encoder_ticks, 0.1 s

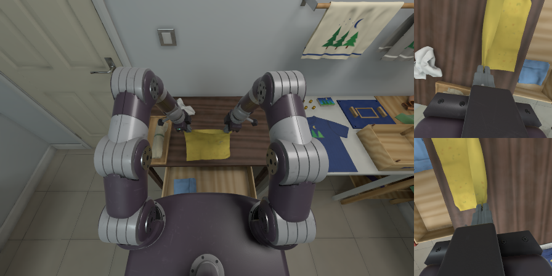R joints -4 37 24 89 36 25 -119, 509 -103 933, 14 26 -96, 99 0 14, 2. L joints -4 44 11 97 40 23 -123, 512 99 930, 15 -26 -95, -99 0 -15, 2. Torso joints 769. Base. Head 0 57. Camera 13 0 1631, 54 0 -84, 0 -100 0
2003,2467,2325,3059,2455,2330,692,2,1998,2549,2177,3148,2498,2306,649,2,769,0,0,2048,2049,2700

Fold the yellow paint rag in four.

2007,2541,2305,2987,2436,2344,711,0,2000,2621,2160,3075,2469,2323,678,3,769,0,0,2048,2050,2700
